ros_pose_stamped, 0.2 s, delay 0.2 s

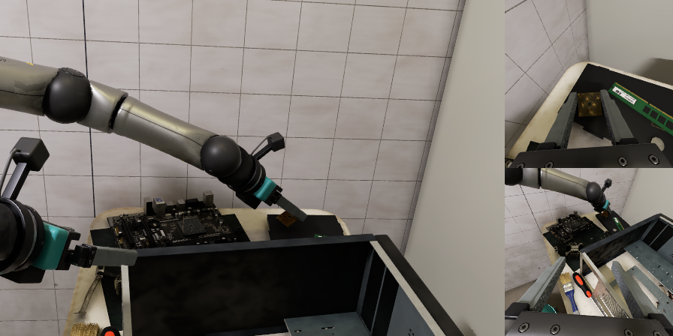R 346 -22 234, 41 72 -57, 87 -50 -1, 80. L 665 346 63, 67 34 -66, 47 -88 1, 39. Camera 437 -597 636, 13 88 -45, 99 -11 8
right_pose: {position: {x: 0.3457, y: -0.0221, z: 0.2339}, orientation: {x: -0.768, y: -0.440, z: -0.400, w: 0.236}}
right_gripper: {position: 0.0800}
left_pose: {position: {x: 0.6654, y: 0.3458, z: 0.0627}, orientation: {x: -0.882, y: -0.222, z: -0.404, w: 0.093}}
left_gripper: {position: 0.0393}

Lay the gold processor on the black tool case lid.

right_pose: {position: {x: 0.3458, y: -0.0222, z: 0.2338}, orientation: {x: -0.768, y: -0.440, z: -0.400, w: 0.236}}
left_pose: {position: {x: 0.6692, y: 0.3444, z: 0.0343}, orientation: {x: -0.883, y: -0.207, z: -0.413, w: 0.088}}
left_gripper: {position: 0.0361}
